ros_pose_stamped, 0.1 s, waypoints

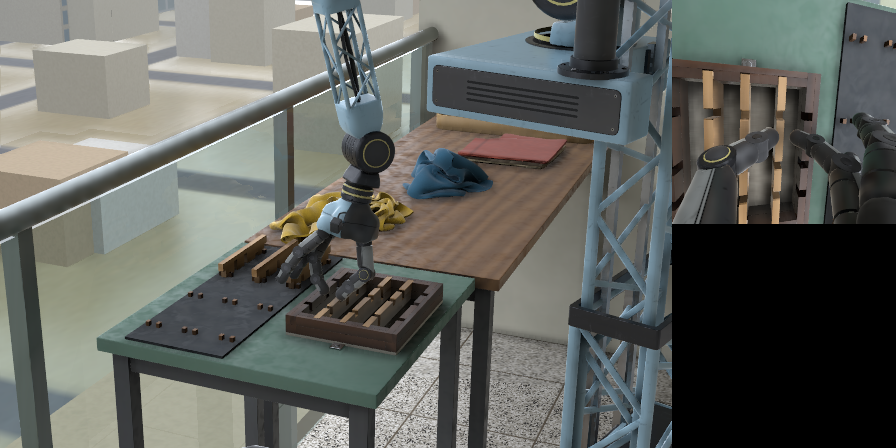R 557 -36 65, 10 25 -96, 95 27 16, 13, tips 0 -19 175, 30 97 175, 0 18 177, -30 97 175. Camera -656 1460 856, 59 -74 -32, -78 -63 0
pose: {position: {x: 0.5565, y: -0.0356, z: 0.0653}, orientation: {x: -0.592, y: -0.795, z: -0.129, w: 0.034}}
gripper: {position: 0.0135}
thumb: {thumb_x: 0.0000, thumb_y: -0.0190, thumb_z: 0.1745}
index: {index_x: 0.0303, index_y: 0.0972, index_z: 0.1750}
middle: {middle_x: 0.0000, middle_y: 0.0178, middle_z: 0.1772}
ring: {ring_x: -0.0303, ring_y: 0.0972, ring_z: 0.1750}

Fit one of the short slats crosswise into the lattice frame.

pose: {position: {x: 0.5805, y: -0.0525, z: 0.0761}, orientation: {x: -0.592, y: -0.794, z: -0.129, w: 0.036}}
gripper: {position: 0.0181}
thumb: {thumb_x: 0.0000, thumb_y: -0.0214, thumb_z: 0.1754}
index: {index_x: 0.0303, index_y: 0.1142, index_z: 0.1650}
middle: {middle_x: 0.0000, middle_y: 0.0199, middle_z: 0.1781}
ring: {ring_x: -0.0303, ring_y: 0.1142, ring_z: 0.1650}
